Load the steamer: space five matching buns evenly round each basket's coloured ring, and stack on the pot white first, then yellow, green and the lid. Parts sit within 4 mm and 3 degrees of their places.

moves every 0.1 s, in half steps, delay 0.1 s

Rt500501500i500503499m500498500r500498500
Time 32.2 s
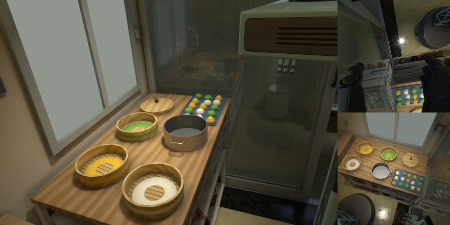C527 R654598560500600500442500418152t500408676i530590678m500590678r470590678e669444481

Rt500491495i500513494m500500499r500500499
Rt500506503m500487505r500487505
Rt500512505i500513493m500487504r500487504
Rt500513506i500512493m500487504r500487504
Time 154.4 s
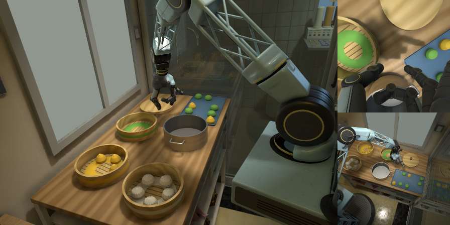C527 R485633542499600508586497551054t500461676i530628654m500538678r470475619e514496448

R581502584502496501500
R581500584
R581502584502498501500
R578508585504498502500
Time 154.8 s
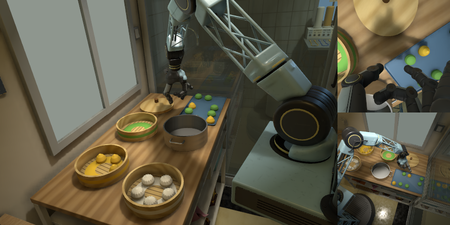C527 R501633560498600508585497552054t500461676i530628654m500538678r470475619e521499460

R577514582
R573524576502498501500
R564534568502498501500
R544538548
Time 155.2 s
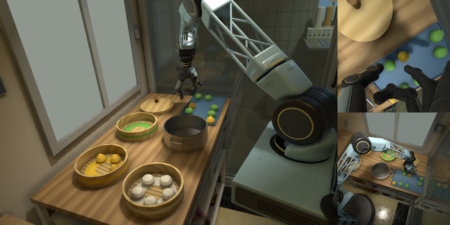C527 R517636576497600509584497554054t500461676i530628654m500538678r470475619e528505473

R524536526504498502500
R508522508
R502508501
hold
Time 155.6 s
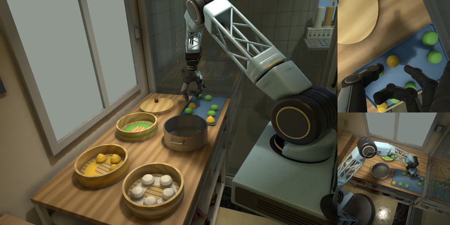C527 R523643583497599510584497555054t500461676i530628654m500538678r470475619e532510480

hold
hold
R500516500i500499501
R498534499
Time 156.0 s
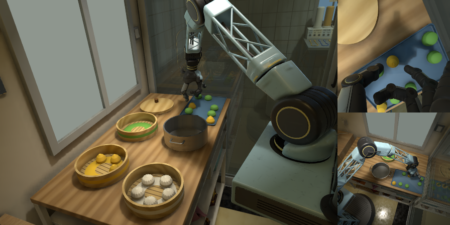C527 R523643583496599511584497555054t500461676i530628654m500538678r470475619e532510480

R498552499
R499554497
R501546498
R500532500
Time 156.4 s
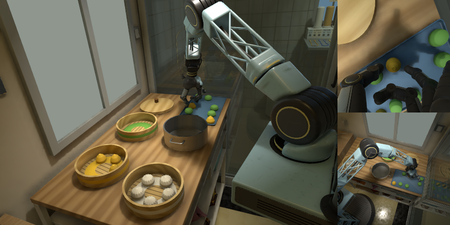C527 R522653583497599511584497555054t500461676i530627654m500538678r470475619e531514483

R502518501
R500510500
hold
hold
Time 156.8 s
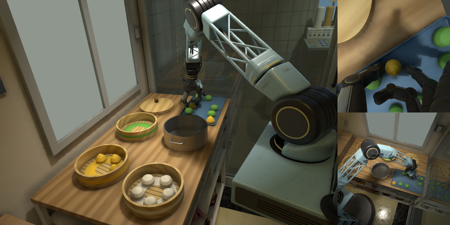C527 R523656583497599511584497555054t500461676i530627655m500538678r470475619e530517485

hold
R500502500
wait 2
Rt500498500m500492500
Rt500509500m500493501
Rt500513500m500493501
Rt500513499m500493500
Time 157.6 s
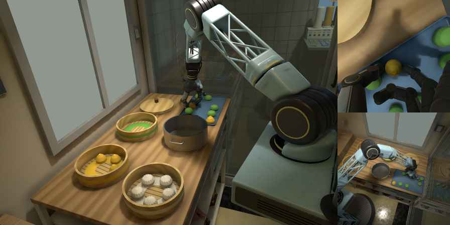C527 R522656583496599511584497555049t500461676i530627655m500533679r470475619e530517485

Rt500513498m500492499
Rm500490499
hold
Rt500507497m500490498
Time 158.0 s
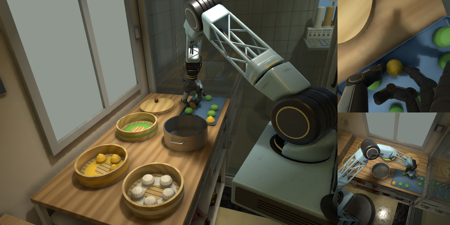C527 R522656583496599511584497555041t500469676i530627655m500534680r470475619e530517485

Rt500504497
Rt500502497
Rt500501497
hold
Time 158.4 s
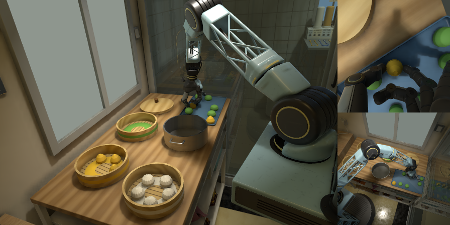C527 R523656583497599511584497555042t500468675i530627655m500534680r470475619e530517485

hold
R501480498
R497454497
R487424485500494500500
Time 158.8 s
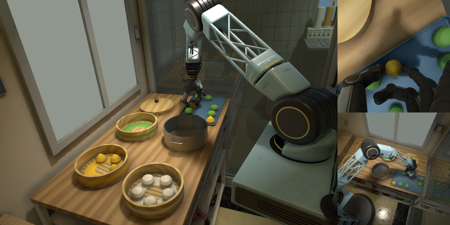C527 R523656583497599511584497555042t500466674i530627655m500532680r470475619e530516484

R473412468500486500500
R454420447500482500500
R439436431498480499500
R430458421499480497500
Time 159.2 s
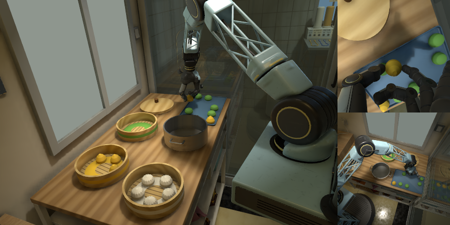C527 R517640577495599511579497561042t500466674i530627655m500532680r470475619e531505475

R427472419499482497500
R425484414500482500500
R425492414498480499500
R425496414498480499500
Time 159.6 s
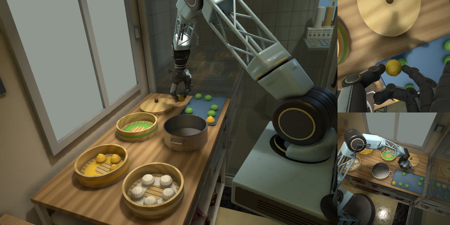C527 R503633561495599510570496571042t500466674i530627655m500532680r470475619e527496463

R423498413498480499500
R423500413499482502500
R425500414499482502500
R424498414500480500500
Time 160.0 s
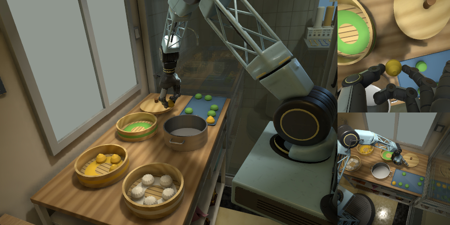C527 R488633543494599509560496580042t500466674i530627655m500532680r470475619e523492452

R425500414498480499500
R423500413498480499500
R424500414497482501500
R425498414499482502500
